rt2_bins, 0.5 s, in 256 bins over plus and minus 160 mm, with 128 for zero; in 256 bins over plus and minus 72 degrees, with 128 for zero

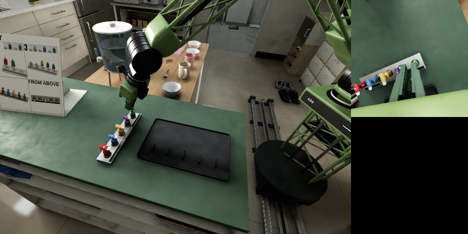R 1081 -86 70, 31 -17 -94, -61 -79 -6, 10. Base. Camera 1033 429 497, -19 -70 -69, -97 23 4

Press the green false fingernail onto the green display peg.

0 131 120 123 122 130 140 255 128 128 128
